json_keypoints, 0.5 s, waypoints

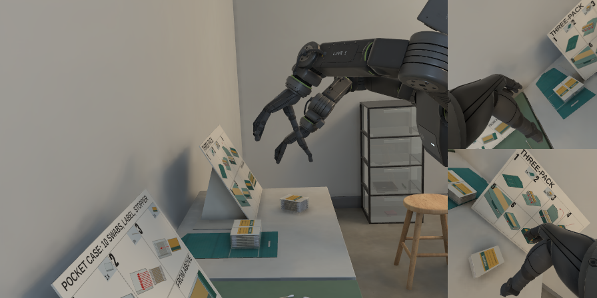R 501 -196 163, -1 -1 -100, 100 0 -1, 81, tips 13 -15 101, 17 93 103, 3 94 103, -11 95 99, -24 92 83. L 526 217 324, 0 0 -100, -100 0 0, 81, tips 13 10 103, 18 -89 104, 3 -90 105, -11 -90 102, -24 -88 86. Base. Camera 464 1395 532, 16 -97 -19, -99 -15 -7
{"right": {"points": [501.3, -195.9, 282.9, 450.4, -196.5, 163.2, 551.0, -196.5, 162.6], "thumb": [13.1, -15.5, 100.5], "index": [17.2, 92.9, 102.7], "middle": [3.3, 93.9, 103.0], "ring": [-10.8, 94.5, 99.4], "little": [-23.9, 92.4, 82.6]}, "left": {"points": [526.8, 217.5, 444.2, 476.1, 217.2, 324.4, 576.7, 217.2, 324.1], "thumb": [12.6, 10.3, 103.3], "index": [17.7, -89.0, 104.3], "middle": [3.3, -89.5, 105.3], "ring": [-10.6, -90.1, 102.1], "little": [-23.7, -87.9, 85.7]}, "base": [0.0, 0.0, 0.000]}

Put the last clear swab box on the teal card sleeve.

{"right": {"points": [501.1, -200.4, 282.5, 450.9, -200.5, 162.5, 551.5, -200.6, 162.6], "index": [17.3, 94.9, 101.6], "middle": [3.4, 93.7, 103.4], "ring": [-10.8, 94.7, 99.3], "little": [-24.0, 92.5, 82.6]}, "left": {"points": [527.2, 212.7, 445.0, 476.6, 212.9, 325.2, 577.2, 213.0, 324.9]}, "base": [31.7, -112.3, -0.016]}
